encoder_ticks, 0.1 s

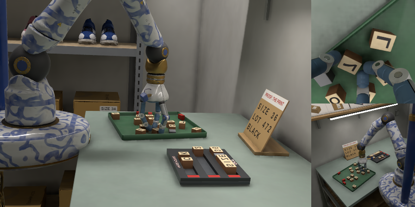R joints 13 29 33 120 -26 38 -82, 435 103 30, -1 0 -100, -50 86 0, 24, tips 0 -43 147, 7 5 147, -8 4 147. Torso joints 536. Base. Camera 259 -1115 372, 14 97 -21, 99 -14 5
2191,2381,2424,3417,1756,2476,1110,24,0,-43,147,7,5,147,-8,4,147,536,0,0,2048

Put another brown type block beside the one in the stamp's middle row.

2190,2380,2423,3418,1756,2476,1112,23,0,-43,147,7,4,147,-7,4,146,536,0,0,2048
